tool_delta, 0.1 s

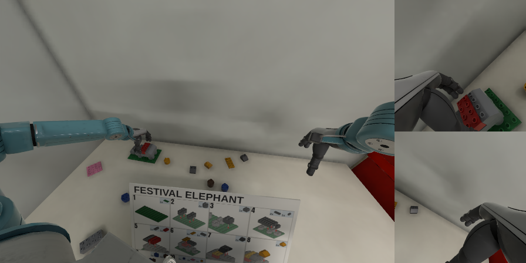R 344 328 263, 0 100 0, 40 0 92, 96, tips 15 -12 123, 21 106 124, 4 106 125. L -280 507 482, 0 100 1, -19 1 -98, 74, tips 15 -2 124, 24 -91 126, 7 -91 126. Base. Camera 587, 0 65 76, 100 0 0

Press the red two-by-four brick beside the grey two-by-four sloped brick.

R500500500 L500494489500500500491t500495500i500504500m500505500 B500500500
